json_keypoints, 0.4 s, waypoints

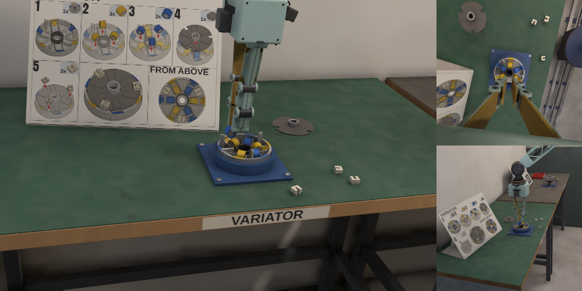R 857 302 103, -1 3 -100, -100 1 1, 14. Camera -11 604 529, 84 -26 -47, -25 -96 7
{"arm": {"points": [858.1, 298.3, 223.1, 873.5, 301.4, 102.9, 839.7, 301.9, 103.3]}}

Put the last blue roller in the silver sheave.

{"arm": {"points": [857.2, 300.2, 201.5, 871.4, 300.4, 81.5, 843.6, 300.4, 81.4]}}
